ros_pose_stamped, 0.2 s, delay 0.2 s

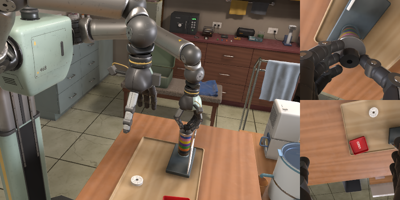R 587 -203 383, 0 0 -100, 0 100 0, 126, tips 0 -75 145, 23 74 147, 0 74 147, -23 74 147. L 673 148 173, 0 0 -100, -84 -54 0, 27, tips 0 23 145, 23 -17 146, 0 -22 147, -23 -18 146. Base. Camera 830 -825 760, -29 85 -44, 94 35 6
right_pose: {position: {x: 0.5869, y: -0.2028, z: 0.3832}, orientation: {x: 0.000, y: -1.000, z: 0.000, w: 0.001}}
right_gripper: {position: 0.1261}
right_thumb: {thumb_x: 0.0000, thumb_y: -0.0753, thumb_z: 0.1451}
right_index: {index_x: 0.0230, index_y: 0.0736, index_z: 0.1467}
right_middle: {middle_x: 0.0000, middle_y: 0.0736, middle_z: 0.1467}
right_ring: {ring_x: -0.0230, ring_y: 0.0736, ring_z: 0.1467}
left_pose: {position: {x: 0.6728, y: 0.1482, z: 0.1731}, orientation: {x: 0.879, y: -0.478, z: 0.000, w: 0.001}}
left_gripper: {position: 0.0275}
left_thumb: {thumb_x: 0.0000, thumb_y: 0.0227, thumb_z: 0.1451}
left_index: {index_x: 0.0230, index_y: -0.0173, index_z: 0.1460}
left_middle: {middle_x: 0.0000, middle_y: -0.0224, middle_z: 0.1469}
left_ring: {ring_x: -0.0230, ring_y: -0.0184, ring_z: 0.1462}
base: {forward: 0.0000, left: 0.0000, turn_left: 0.000}

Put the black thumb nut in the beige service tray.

right_pose: {position: {x: 0.5866, y: -0.2024, z: 0.3835}, orientation: {x: 0.000, y: -1.000, z: 0.000, w: 0.000}}
left_pose: {position: {x: 0.6724, y: 0.1478, z: 0.1755}, orientation: {x: 0.877, y: -0.480, z: 0.000, w: 0.001}}
left_gripper: {position: 0.0124}
left_thumb: {thumb_x: 0.0000, thumb_y: 0.0195, thumb_z: 0.1441}
left_index: {index_x: 0.0230, index_y: -0.0174, index_z: 0.1460}
left_middle: {middle_x: 0.0000, middle_y: -0.0164, middle_z: 0.1458}
left_ring: {ring_x: -0.0230, ring_y: -0.0185, ring_z: 0.1462}
base: {forward: 0.0001, left: 0.0000, turn_left: 0.000}
